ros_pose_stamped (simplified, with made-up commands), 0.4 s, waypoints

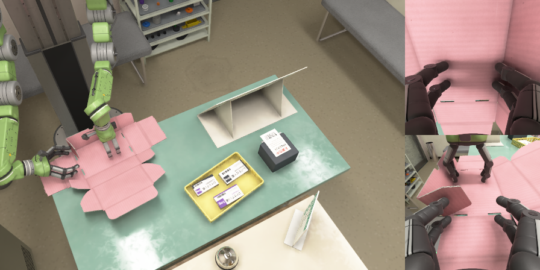R 467 -124 896, -4 90 -43, 100 5 0, 78, tips 18 -46 147, 18 48 147, -18 48 147, -18 -47 147. L 449 40 867, -1 0 -100, -100 -3 1, 76, tips 18 44 146, 18 -47 146, -18 -48 145, -18 45 147. Base. Camera 1343 -23 2266, -46 26 -85, 46 89 3
right_pose: {position: {x: 0.4673, y: -0.1245, z: 0.8964}, orientation: {x: -0.584, y: -0.613, z: -0.367, w: 0.385}}
right_gripper: {position: 0.0779}
right_thumb: {thumb_x: 0.0183, thumb_y: -0.0463, thumb_z: 0.1467}
right_index: {index_x: 0.0184, index_y: 0.0476, index_z: 0.1467}
right_middle: {middle_x: -0.0184, middle_y: 0.0478, middle_z: 0.1466}
right_ring: {ring_x: -0.0184, ring_y: -0.0473, ring_z: 0.1466}
left_pose: {position: {x: 0.4488, y: 0.0399, z: 0.8671}, orientation: {x: 0.716, y: -0.698, z: -0.003, w: 0.006}}
left_gripper: {position: 0.0758}
left_thumb: {thumb_x: 0.0185, thumb_y: 0.0444, thumb_z: 0.1462}
left_index: {index_x: 0.0184, index_y: -0.0475, index_z: 0.1456}
left_middle: {middle_x: -0.0184, middle_y: -0.0478, middle_z: 0.1455}
left_ring: {ring_x: -0.0184, ring_y: 0.0445, ring_z: 0.1465}
base: {forward: 0.0000, left: 0.0000, turn_left: 0.000}

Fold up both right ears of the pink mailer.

right_pose: {position: {x: 0.4662, y: -0.0866, z: 0.8923}, orientation: {x: -0.585, y: -0.612, z: -0.367, w: 0.384}}
right_gripper: {position: 0.0791}
right_thumb: {thumb_x: 0.0183, thumb_y: -0.0475, thumb_z: 0.1467}
right_index: {index_x: 0.0184, index_y: 0.0472, index_z: 0.1462}
right_middle: {middle_x: -0.0184, middle_y: 0.0475, middle_z: 0.1466}
right_ring: {ring_x: -0.0184, ring_y: -0.0468, ring_z: 0.1464}
left_pose: {position: {x: 0.4424, y: 0.0412, z: 0.8520}, orientation: {x: 0.714, y: -0.700, z: -0.022, w: 0.024}}
left_gripper: {position: 0.0605}
left_thumb: {thumb_x: 0.0177, thumb_y: 0.0445, thumb_z: 0.1465}
left_index: {index_x: 0.0184, index_y: -0.0426, index_z: 0.1475}
left_middle: {middle_x: -0.0184, middle_y: -0.0408, middle_z: 0.1475}
left_ring: {ring_x: -0.0184, ring_y: 0.0442, ring_z: 0.1473}
base: {forward: 0.0000, left: 0.0002, turn_left: 0.000}
